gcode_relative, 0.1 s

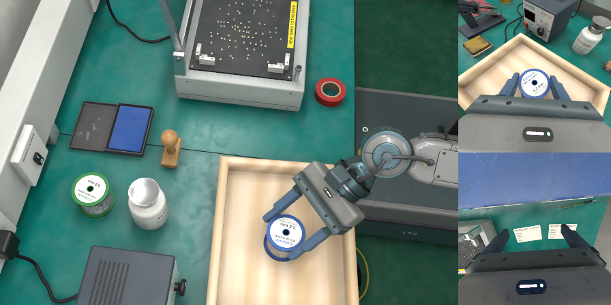R 723 -240 181, 0 0 -100, 0 -100 0, 110. L 478 558 60, 62 49 -61, 61 -79 -1, 63. Camera 550 843 808, 4 -49 -87, -99 -13 3

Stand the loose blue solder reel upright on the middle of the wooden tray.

T2 G91 G1 X-0.4 Y0.3 Z-0.1 A-0.2 B0.2 C0.3 S91.5
